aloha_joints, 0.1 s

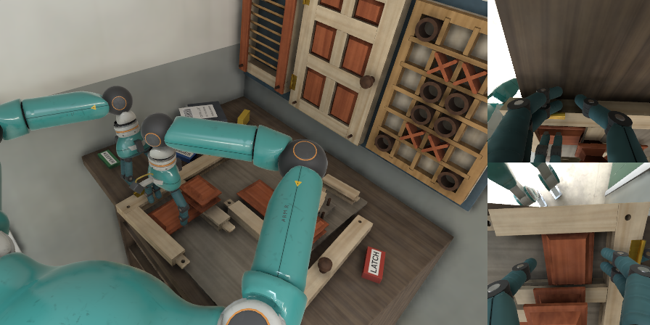R joints 132 37 -78 102 107 -89 32, 414 46 57, 1 -1 -100, 49 87 -1, 97, tips 0 -58 145, 12 56 147, -12 56 146. L joints 116 70 -77 96 -61 83 20, 506 152 31, -17 -29 -94, 86 -51 0, 18, tips 0 18 146, 12 -17 147, -12 -17 146. Torso joints 370. Base. Camera -155 -243 742, 75 14 -65, 24 -97 6
[2.018, 1.226, -1.353, 1.672, -1.070, 1.447, 0.346, 0.14, 0.000, 0.018, 0.146, 0.012, -0.017, 0.147, -0.012, -0.017, 0.146, 2.297, 0.653, -1.357, 1.773, 1.860, -1.554, 0.563, 0.77, 0.000, -0.058, 0.145, 0.012, 0.056, 0.147, -0.012, 0.056, 0.146, 0.370, 0.000, 0.000, 0.000]

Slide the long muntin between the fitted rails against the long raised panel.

[2.018, 1.227, -1.352, 1.673, -1.070, 1.447, 0.347, 0.14, 0.000, 0.018, 0.145, 0.012, -0.018, 0.147, -0.012, -0.016, 0.147, 2.311, 0.659, -1.343, 1.764, 1.878, -1.574, 0.555, 0.72, 0.000, -0.052, 0.145, 0.012, 0.052, 0.147, -0.012, 0.051, 0.146, 0.370, 0.000, 0.000, 0.000]
